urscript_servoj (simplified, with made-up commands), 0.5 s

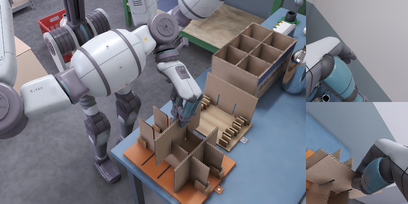R joints 64 33 -81 122 10 -110 74, 566 -66 947, 11 -34 -93, 99 -8 14, 0, tips 21 49 153, 25 68 155, 9 56 78. L joints 22 -3 28 133 0 -67 63, 626 442 1160, 89 -21 -40, -26 -96 -9, 119, tips 21 14 152, 30 -130 154, 6 -130 154. Torso joints 551. Camera 930 -455 1603, -52 43 -74, 67 74 -5
right: servoj([1.1253, 0.5678, -1.4166, 2.1356, 0.1720, -1.9112, 1.2830])
right: rq_move(255)
right: set_thumb([0.021, 0.049, 0.153])
right: set_index([0.025, 0.068, 0.155])
right: set_middle([0.009, 0.056, 0.078])
left: servoj([0.3819, -0.0575, 0.4930, 2.3226, -0.0029, -1.1626, 1.0988])
left: rq_move(0)
left: set_thumb([0.021, 0.014, 0.152])
left: set_index([0.030, -0.130, 0.154])
left: set_middle([0.006, -0.130, 0.154])
set_torso([0.551])

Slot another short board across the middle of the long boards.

right: servoj([1.0652, 0.5640, -1.4616, 2.0622, 0.0969, -1.8280, 1.3153])
right: set_thumb([0.024, 0.062, 0.149])
right: set_index([0.027, 0.053, 0.149])
left: servoj([0.3840, -0.0570, 0.4927, 2.3226, -0.0031, -1.1631, 1.0993])
left: set_thumb([0.021, 0.013, 0.152])
